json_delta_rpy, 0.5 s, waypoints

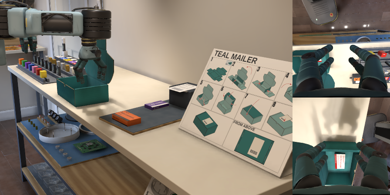R 435 -155 938, 1 1 -100, -98 19 -1, 73, tips 18 -45 131, 19 44 131, -19 45 131, -19 -44 131. L 363 215 1025, 0 0 -100, 26 97 0, 39, tips 18 28 131, 19 -28 131, -19 -27 131, -19 28 131. Base. Camera -415 -1352 1275, 67 69 -28, 72 -70 -1

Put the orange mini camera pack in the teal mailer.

{"right": {"position": {"x": -35.3, "y": -216.9, "z": 3.7}, "rotation": {"roll": -0.7, "pitch": 0.4, "yaw": 3.2}, "thumb": {"thumb_x": 0.0, "thumb_y": -0.2, "thumb_z": 0.0}, "index": {"index_x": 0.0, "index_y": 0.4, "index_z": 0.0}, "middle": {"middle_x": 0.0, "middle_y": 0.4, "middle_z": 0.0}, "ring": {"ring_x": 0.0, "ring_y": -0.4, "ring_z": 0.0}}, "left": {"position": {"x": -0.1, "y": -0.3, "z": 0.3}, "rotation": {"roll": 0.1, "pitch": 0.0, "yaw": 0.0}, "thumb": {"thumb_x": 0.0, "thumb_y": -0.5, "thumb_z": 0.1}, "index": {"index_x": 0.0, "index_y": 0.3, "index_z": 0.5}, "middle": {"middle_x": 0.0, "middle_y": 0.3, "middle_z": 0.2}, "ring": {"ring_x": 0.0, "ring_y": -0.2, "ring_z": 0.5}}, "base": {"forward": -0.1, "left": 0.0, "turn_left": 0.0}}
